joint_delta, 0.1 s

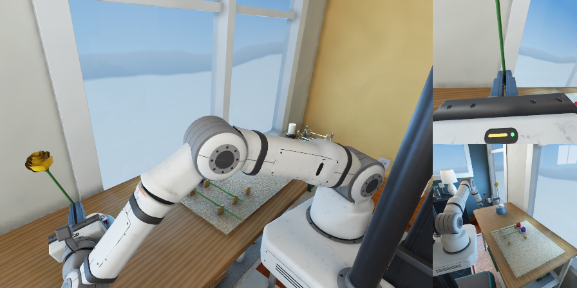R joints -74 66 76 78 -92 -53, 454 581 177, 98 -14 15, -17 -95 27, 4. Torso joints 492. Camera -157 617 616, 71 -56 -43, -60 -80 4

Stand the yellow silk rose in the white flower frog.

R500502507500505510496
